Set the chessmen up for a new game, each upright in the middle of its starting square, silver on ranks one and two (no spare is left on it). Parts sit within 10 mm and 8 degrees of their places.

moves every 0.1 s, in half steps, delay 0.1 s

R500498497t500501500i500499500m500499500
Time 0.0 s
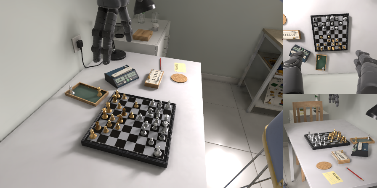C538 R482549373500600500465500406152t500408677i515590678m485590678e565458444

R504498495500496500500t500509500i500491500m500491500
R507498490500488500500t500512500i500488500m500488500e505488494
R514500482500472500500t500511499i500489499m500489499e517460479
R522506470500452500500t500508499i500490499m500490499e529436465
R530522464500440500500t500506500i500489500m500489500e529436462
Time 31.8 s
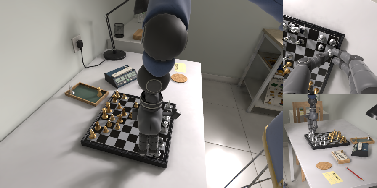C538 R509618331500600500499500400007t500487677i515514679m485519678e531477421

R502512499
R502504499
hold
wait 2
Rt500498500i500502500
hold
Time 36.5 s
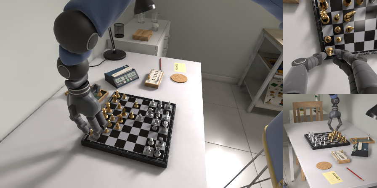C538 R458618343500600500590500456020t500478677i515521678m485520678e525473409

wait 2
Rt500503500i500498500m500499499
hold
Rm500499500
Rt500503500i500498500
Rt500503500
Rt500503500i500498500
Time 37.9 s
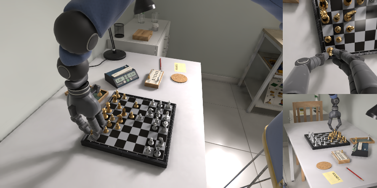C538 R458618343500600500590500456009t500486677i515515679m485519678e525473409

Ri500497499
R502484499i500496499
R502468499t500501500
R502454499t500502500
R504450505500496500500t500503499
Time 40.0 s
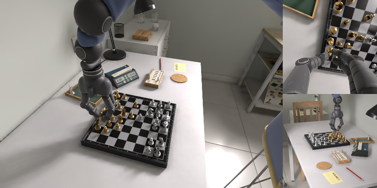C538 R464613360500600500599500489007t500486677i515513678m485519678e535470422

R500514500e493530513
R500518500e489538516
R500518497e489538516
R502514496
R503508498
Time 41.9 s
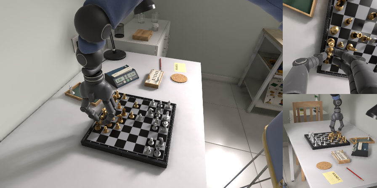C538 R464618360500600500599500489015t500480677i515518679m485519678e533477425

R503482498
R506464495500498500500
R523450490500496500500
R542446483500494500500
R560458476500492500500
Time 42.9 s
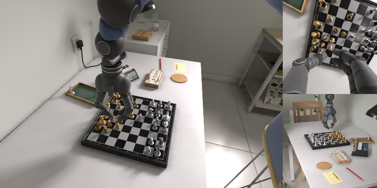C538 R480606354500600500600500498016t500480677i515518679m485519678e541467428

hold
hold
hold
R503512498
R503526498
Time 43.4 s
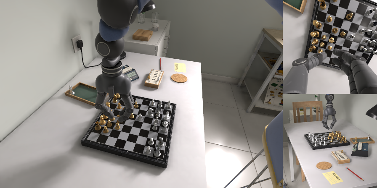C538 R480607354500600500600500498016t500480677i515518679m485519678e541467428

R502540499
R499546498
R500544497e483530501
R500534497e487522500
R503522498
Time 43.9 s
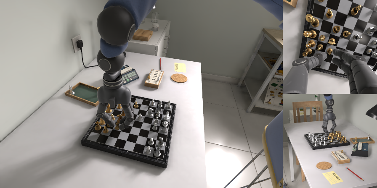C538 R480618354501600500600499498016t500480677i515518679m485519678e537474428

R503510498
R500502497
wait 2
R502498499t500502501i500498500
hold
Rt500503500i500497500
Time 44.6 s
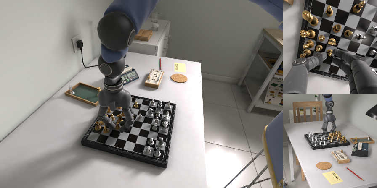C538 R481621354500600500600500498015t500480677i515518679m485519678e536477428

Rt500504499i500497500
Rt500504499i500497500
hold
Rt500502500
hold
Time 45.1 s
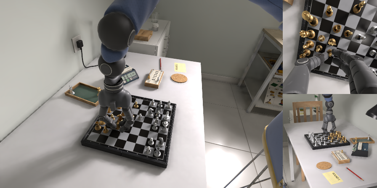C538 R481621354500600500600500498009t500485677i515514679m485519678e536477428

Rt500502500i500498499
Ri500497499
Rt500502499
Ri500496499
R500496497t500501499
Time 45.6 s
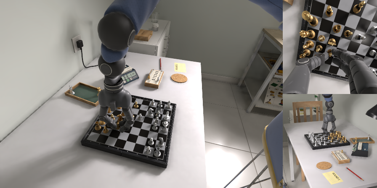C538 R481621354500600500600500498007t500486677i515513678m485519678e536477428

R499486496
R497474492500498500500t500500499i500498499
R490462487500494500500
R485458481500490500500
R478468471500486500500
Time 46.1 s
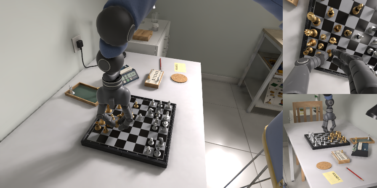C538 R480616353500600500600500500007t500485676i515512678m485519678e536474427

R470484465500482500500e479490463
R468494462500480500500
R468498462500480500500
R474504467500482500500
R480508475500486503500
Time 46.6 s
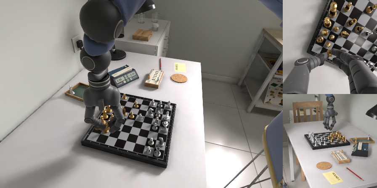C538 R472612344501600500599499517007t500485676i515512678m485519678e532471418

R488510484500492503500
R494512489
R498508494500498500500
R500504497
hold
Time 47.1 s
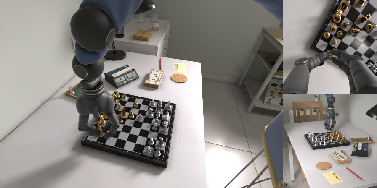C538 R468616341500600500597500524007t500485676i515512678m485519678e528473414

hold
hold
R502506499
R503514498
R503520498
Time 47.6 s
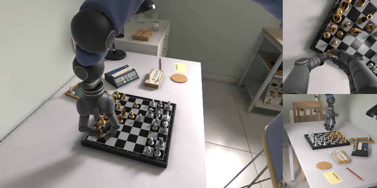C538 R468617341500600500597500524007t500485676i515512678m485519678e528474414

R500520497
R500514497
R502506499
R502500499
hold
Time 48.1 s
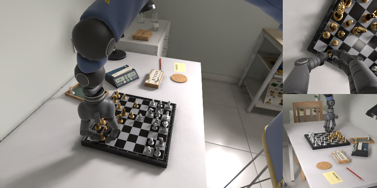C538 R469621341500600500597500524007t500485676i515512678m485519678e526477414

hold
Rt500498499i500502500
hold
hold
Rt500496501i500502500
hold
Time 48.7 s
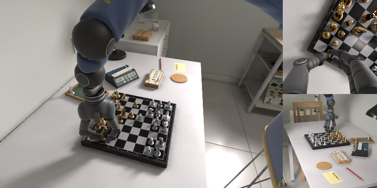C538 R469621341500600500597500524010t500484675i515514678m485519678e526477414

Ri500502500
Ri500502500
Ri500502500
Ri500503500
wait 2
R503478500500498500500e506484498
R507456502500492500500
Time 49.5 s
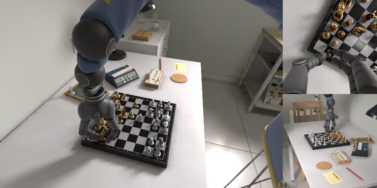C538 R469621341500600500597500524015t500480676i515518678m485519678e526477414

R517438509500478500500
R530434520500464500500
R540448530500450500500
R548474533500442500500e541464524
R550490535502438499500e537470522
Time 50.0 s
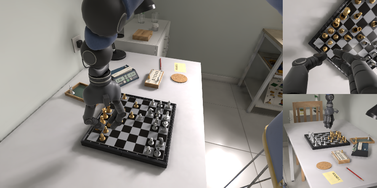C538 R475607345499600500587501549016t500480676i515519678m485519678e535465418

R548496533502436499500e535476526
R548498536500438500500e534500544
R549498538499438498500e534516557
R550498539500436497500e535508549
R548498536502436499500e535514552
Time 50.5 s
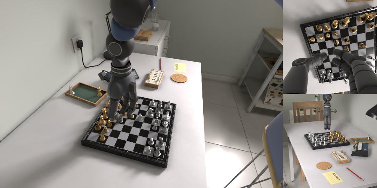C538 R488607356499600500545501589016t500480676i515519678m485519678e546461428

R547496535500438500500e537524558
R548498536502438499500e539514551
R545498536502440499500e537510542
R539498531502446499500e533528550
R527496522500462500500e525528542
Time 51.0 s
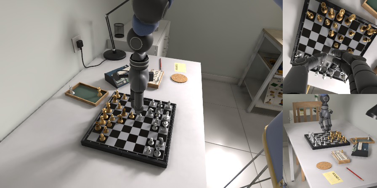C538 R501607366499600500487500599016t500480676i515519678m485519678e557463441

R517500512500478497500
R507500502
R502502496
R500500497500500500500
hold
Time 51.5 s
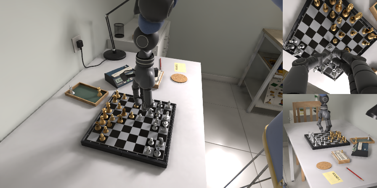C538 R505607370500600500468500595016t500480676i515519678m485519678e560466446

hold
hold
R500510497
R500524500
R500538500
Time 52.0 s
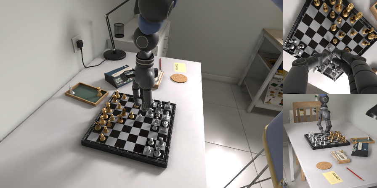C538 R505608370500600500467500595016t500480676i515519678m485519678e559467446

R502546499
R502542499501500502500
R500532497
R502520496
R502510496e496510501
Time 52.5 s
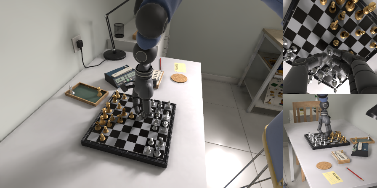C538 R504619370500600500467500595016t500480676i515519678m485519678e554475447

Re500502500
hold
R502498499
hold
Rt500502501i500498501
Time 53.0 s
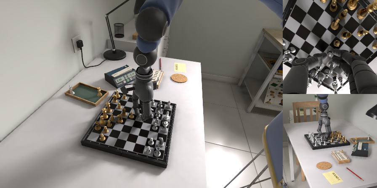C538 R505621370500600500467500595016t500480676i515519678m485519678e554475447

hold
hold
Rt500503500i500497500
Rt500503500i500496499
Rt500503500
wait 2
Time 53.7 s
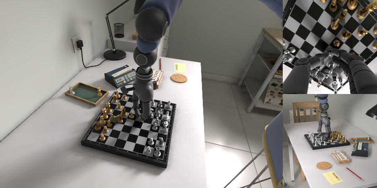C538 R505621370500600500467500595009t500485677i515514678m485519678e554475447

Rt500502499i500498500
hold
Rt500502499
Rt500502499
hold
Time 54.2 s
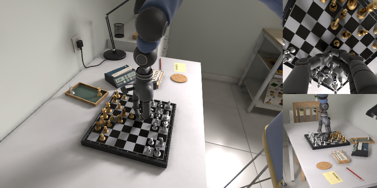C538 R505621370500600500467500595007t500486676i515514679m485519678e554475447

R500496497
R500486497t500501500
R500474497t500500501
R502462499
R502458496500498500500
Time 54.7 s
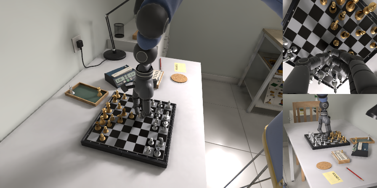C538 R505618370500600500467500595008t500486677i515514679m485519678e555474447

R506468488500486500500
R511484479500472500500e499484488
R519494465502456499500
R526496455502442499500
R527498449499436498500
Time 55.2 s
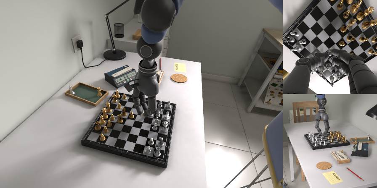C538 R508612365500600501444499583008t500486677i515513679m485519678e556468444

R528500448499434498500e479490476
R527504449500434500500e475492471
R525508450500438500500e472500474
R519510463499454498500e478504481
R512512476499472498500
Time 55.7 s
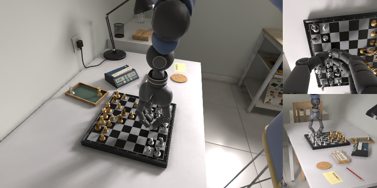C538 R515614352500600500407500537008t500486677i515513679m485519678e548466435

R507508490500486500500
R504504495
hold
hold
hold
R502506499
